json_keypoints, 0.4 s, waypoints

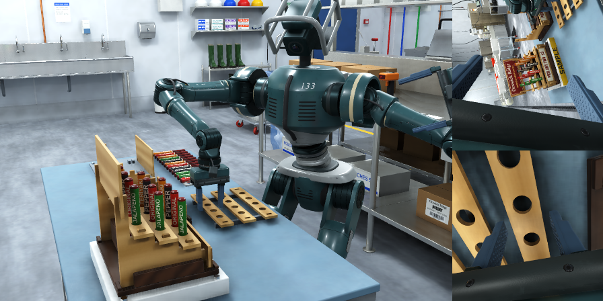R 439 -98 22, 0 0 -100, 86 -52 0, 56. L 346 445 367, 28 -90 -34, 14 39 -91, 110. Base. Camera 1508 763 567, -77 -58 -26, -59 80 -2
{"right": {"points": [438.9, -97.3, 142.2, 406.6, -78.1, 22.2, 471.2, -117.2, 22.3]}, "left": {"points": [312.4, 552.9, 407.5, 354.9, 470.4, 307.4, 336.3, 419.7, 425.7]}, "base": [0.0, 0.0, 0.000]}

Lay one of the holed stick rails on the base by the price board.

{"right": {"points": [437.8, -97.0, 133.2, 405.7, -77.8, 13.1, 470.3, -116.9, 13.3]}, "left": {"points": [312.0, 553.0, 407.2, 354.5, 470.6, 307.1, 335.9, 419.9, 425.4]}, "base": [0.2, 0.0, 0.000]}
